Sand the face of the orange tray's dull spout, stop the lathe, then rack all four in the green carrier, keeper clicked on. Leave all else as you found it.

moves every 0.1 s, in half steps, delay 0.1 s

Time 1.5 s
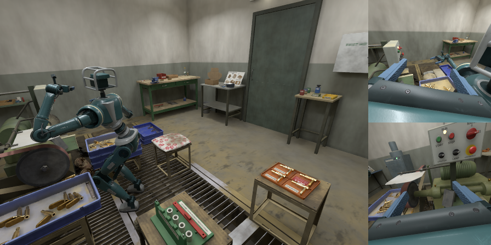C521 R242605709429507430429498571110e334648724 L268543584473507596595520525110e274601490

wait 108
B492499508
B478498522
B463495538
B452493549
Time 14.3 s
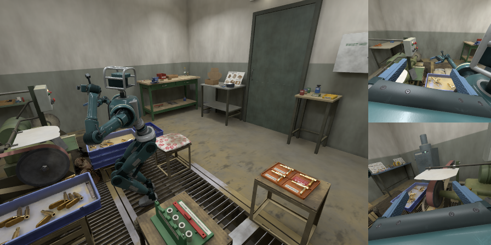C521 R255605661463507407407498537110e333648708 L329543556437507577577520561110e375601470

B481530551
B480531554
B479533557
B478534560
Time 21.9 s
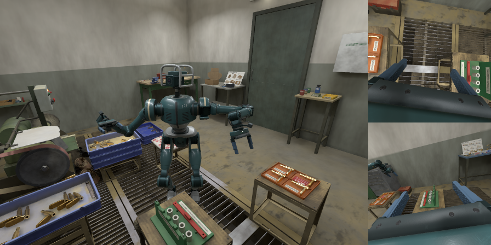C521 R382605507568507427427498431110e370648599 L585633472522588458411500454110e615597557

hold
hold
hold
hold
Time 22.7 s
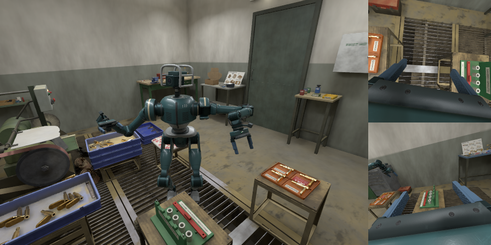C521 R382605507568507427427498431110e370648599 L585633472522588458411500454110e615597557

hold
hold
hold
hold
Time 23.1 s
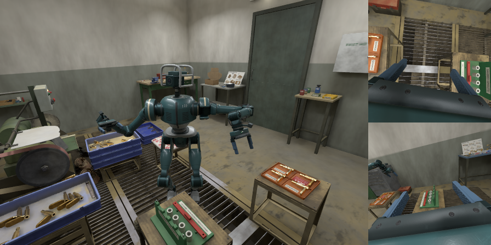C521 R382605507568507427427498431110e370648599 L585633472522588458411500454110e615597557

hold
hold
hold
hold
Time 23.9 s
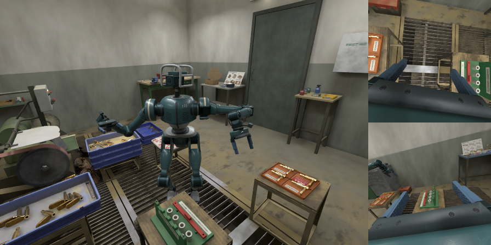C521 R382605507568507427427498431110e370648599 L585633472522588458411500454110e615597557

hold
hold
hold
hold
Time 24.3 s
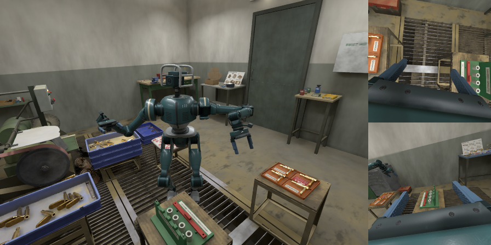C521 R382605507568507427427498431110e370648599 L585633472522588458411500454110e615597557

hold
hold
hold
hold
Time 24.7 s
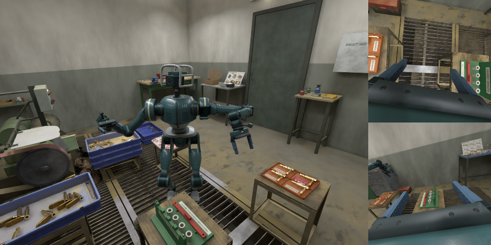C521 R382605507568507427427498431110e370648599 L585633472522588458411500454110e615597557

hold
hold
hold
hold
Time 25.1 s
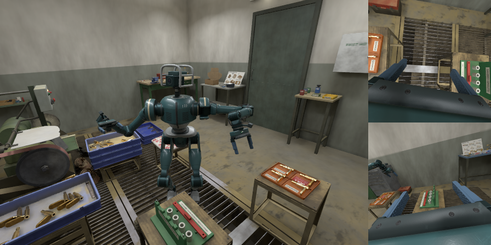C521 R382605507568507427427498431110e370648599 L585633472522588458411500454110e615597557

hold
hold
hold
hold
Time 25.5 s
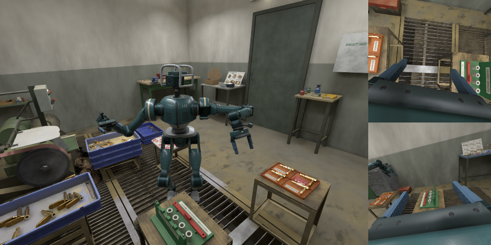C521 R382605507568507427427498431110e370648599 L585633472522588458411500454110e615597557

hold
hold
hold
hold
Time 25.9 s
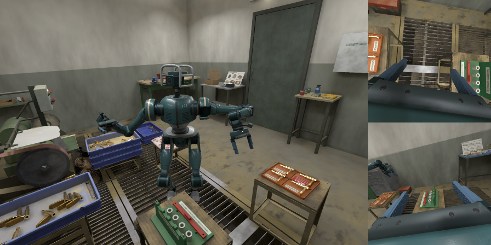C521 R382605507568507427427498431110e370648599 L585633472522588458411500454110e615597557

hold
hold
hold
hold
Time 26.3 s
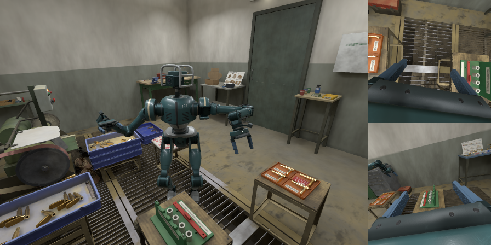C521 R382605507568507427427498431110e370648599 L585633472522588458411500454110e615597557

hold
hold
hold
hold
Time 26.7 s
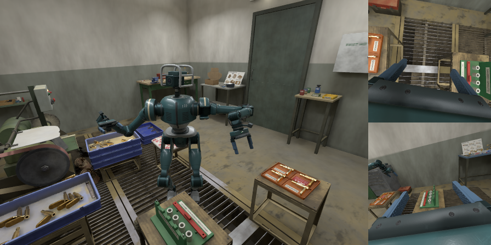C521 R382605507568507427427498431110e370648599 L585633472522588458411500454110e615597557

hold
hold
B499502500
B498505501
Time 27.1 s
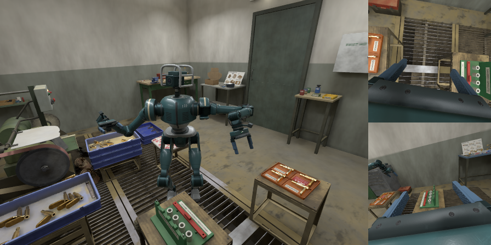C521 R382605507568507427427498431110e371648599 L585633472522588458411500454110e615597557

B497508502
B495512503
B494515504
B493518505
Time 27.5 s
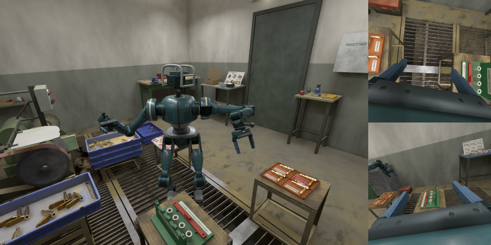C521 R386605508569507428428498431110e375648600 L590633475522588459411500454110e620597560

B492521505
B490524505
B489527506
B488529507
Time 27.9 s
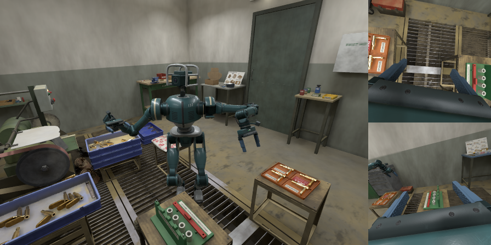C521 R397605510570507429429498430110e385648602 L601633480523588459412500452110e631597566

B487531508
B486533508
B486535508
B485536509
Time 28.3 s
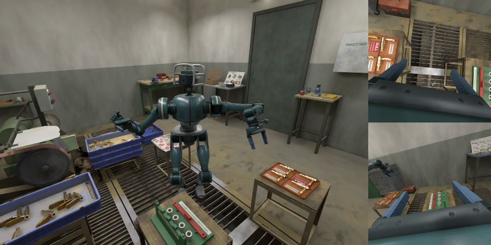C521 R413605513572507430430498428110e400648605 L618633487524588459413500450110e646597575

B485537509
B484538509
B484539509
B483540510
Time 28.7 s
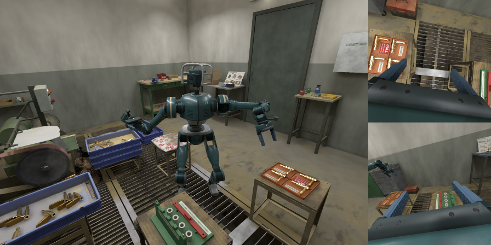C521 R432605517573507432432498426110e416648609 L637633497525588460415500448110e663597585

B484540510
B484539510
B484539509
B484538509
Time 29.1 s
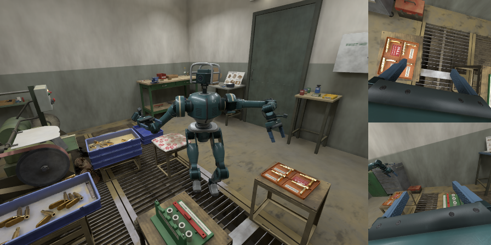C521 R452605522575507435435498424110e433648613 L657633508526588461416500445110e681597597

B485537509
B485535509
B486534508
B487533508
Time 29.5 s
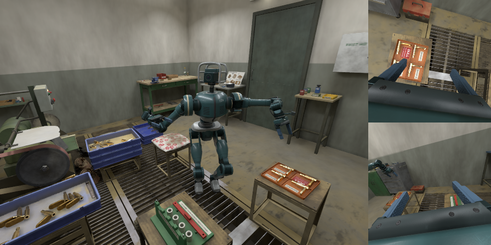C521 R469605527577507437437498423110e448648617 L676633518527588462418500443110e696597608

B488531507
B488528507
B489525506
B491522506
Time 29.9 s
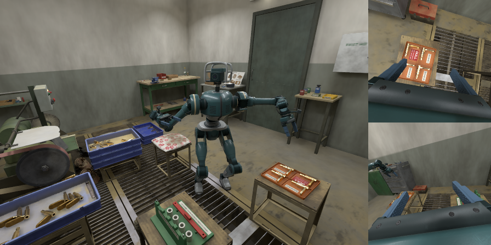C521 R484605531578507438438498421110e460648621 L690633527528588462419500441110e709597617

B492520505
B493517504
B494514503
B496510503
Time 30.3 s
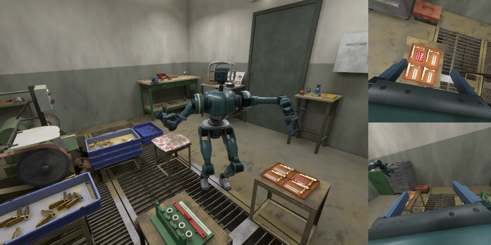C521 R493605534579507439439498421110e468648623 L700633533528588462420500440110e716597622

B497507502
hold
hold
hold
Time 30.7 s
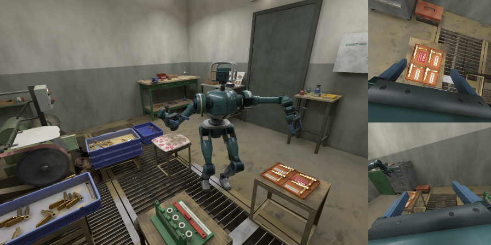C521 R496605535579507440440498420110e469648624 L702633535528588463420500440110e718597624

hold
hold
hold
hold
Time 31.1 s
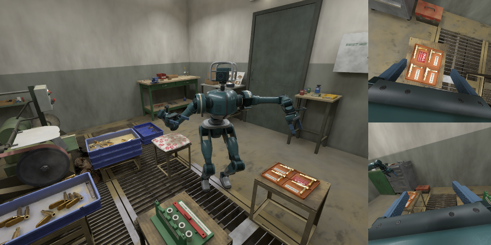C521 R496605535579507440440498420110e469648624 L702633535528588463420500440110e718597624

hold
hold
R500502500 L500502500
R500510500e500510500 L500510500e500510500
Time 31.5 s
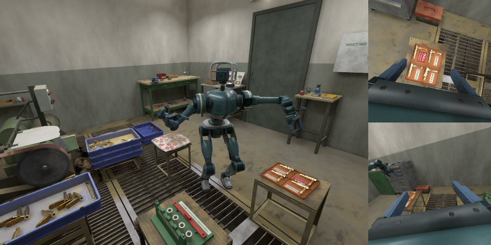C521 R496605535579507440440498420110e469648624 L702633535528588463420500440110e718597624

R500524500e500524500 L500524500e500524500
R500538500e500538500 L500538500e500536500
R500548500e503546501 L500548500e501544502
R500554500e505548503 L500554500e501546502
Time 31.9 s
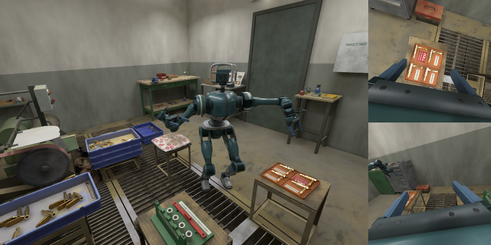C521 R496611535579507440440498420110e470655624 L702639535528588463420500440110e718603624

R500548500e503544503 L500548500e501544502
R500542500e500540500 L500540500e500540500
R500540500e500540500 L500540500e500540500
R500540500e500540500 L500540500e500540500
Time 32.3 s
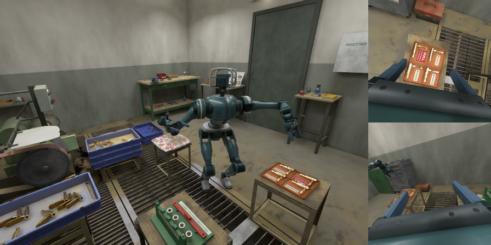C521 R496622535579507440440498420110e470665625 L702650535528588463420500440110e718613624

R500538500e499540498 L500538500e500540500
R500538500e497540499 L500538500e500540500
R500540500e497540499 L500542500e500542500
R500542500e500542500 L500542500e500544500
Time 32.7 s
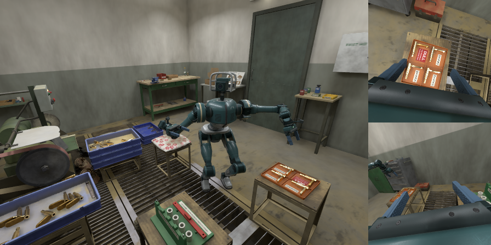C521 R496630535579507440440498420110e470673624 L702658535528588463420500440110e718621624

R500536500e497540499 L500536500e500542500
R500524500e494530496 L500524500e499534498
hold
hold
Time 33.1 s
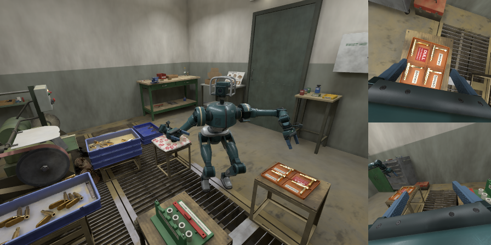C521 R496637535579507440440498420110e469680624 L702665535528588463420500440110e718628624

hold
hold
hold
hold
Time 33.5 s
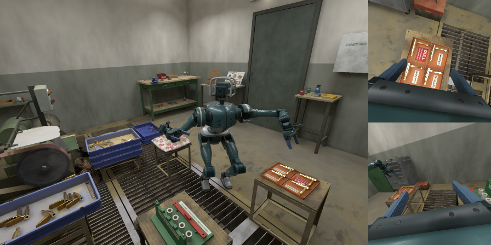C521 R496637535579507440440498420110e469679624 L702665535528588463420500440110e718628624

hold
hold
hold
hold
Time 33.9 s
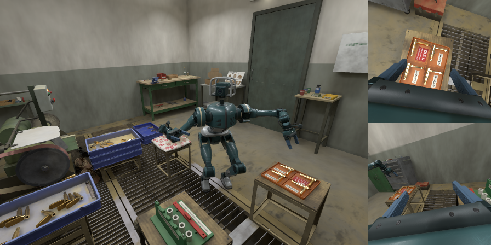C521 R496637535579507440440498420110e469679624 L702665535528588463420500440110e718628624

hold
hold
hold
hold
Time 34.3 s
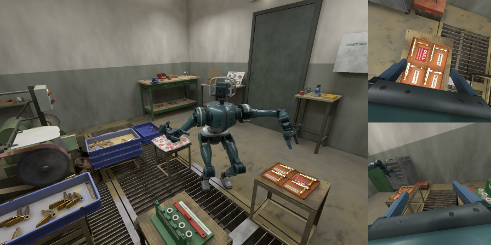C521 R496637535579507440440498420110e469679624 L702665535528588463420500440110e718628624

hold
hold
hold
hold
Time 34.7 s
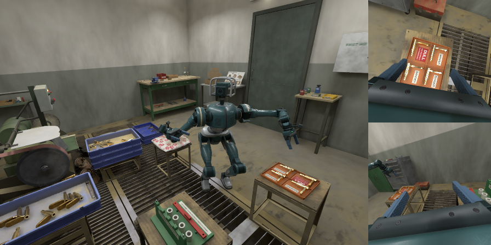C521 R496637535579507440440498420110e469679624 L702665535528588463420500440110e718628624

hold
hold
hold
hold
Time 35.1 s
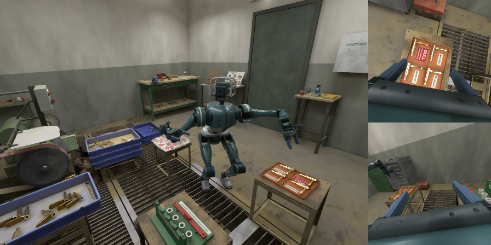C521 R496637535579507440440498420110e469679624 L702665535528588463420500440110e718628624

hold
L515518499503500501460
L532538496505502503460
L549558494508502506460
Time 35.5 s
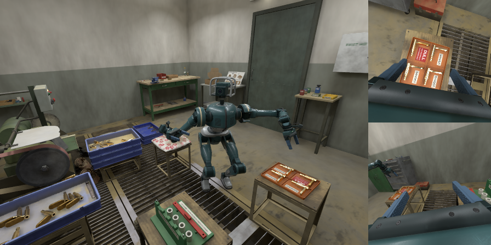C521 R496637535579507440440498420110e469679624 L704667535528589464420501440106e718629624

L559570493509502508460
L565578491509502508460
L568580490509504508460
L569582492511504507462
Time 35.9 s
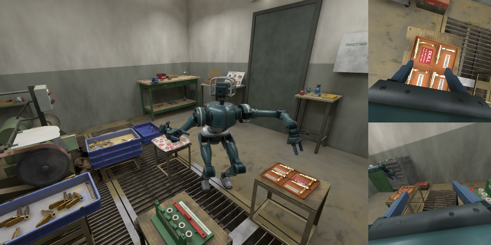C521 R496637535579507440440498420110e469679624 L717683533522593469419500442070e718631624

L569582492511502507500
L566582491511502507500
L565584491509502508500
L552590491508502506500
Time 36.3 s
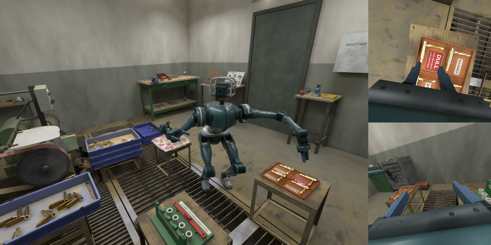C521 R496637535579507440440498420110e469679624 L731701531516596477418500443036e716636617

L539594491505502503500
L522590491503502501500
L510580492
L502562493
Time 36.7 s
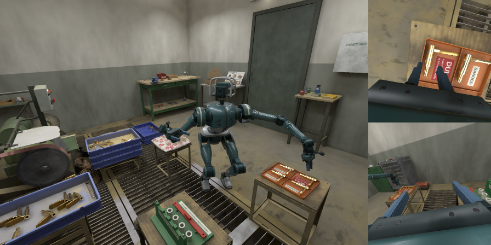C521 R496637535579507440440498420110e469679624 L739720530513597480417500444036e713643609

L501544496
L501522497
hold
hold
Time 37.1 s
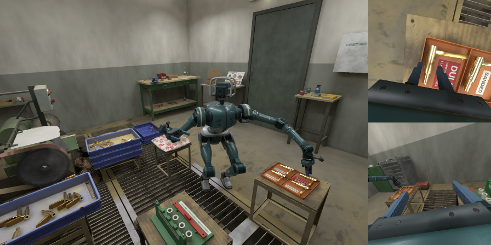C521 R496637535579507440440498420110e469679624 L739728529513597480417500444036e711646607

hold
hold
hold
hold
